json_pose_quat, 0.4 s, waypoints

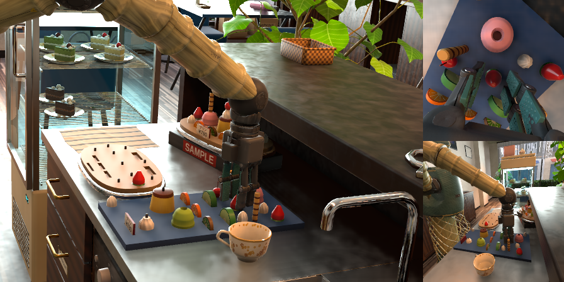R 852 -270 47, -1 0 -100, 50 -86 0, 40. Base. Camera 466 -1687 657, 21 93 -31, 98 -19 8
{"arm": {"position": [0.852, -0.270, 0.047], "rotation": [0.001, -0.965, -0.261, 0.003], "gripper": 0.040}, "base": [0.000, 0.000, 0.000]}

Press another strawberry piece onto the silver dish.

{"arm": {"position": [0.852, -0.270, 0.036], "rotation": [0.000, -0.965, -0.261, 0.001]}}
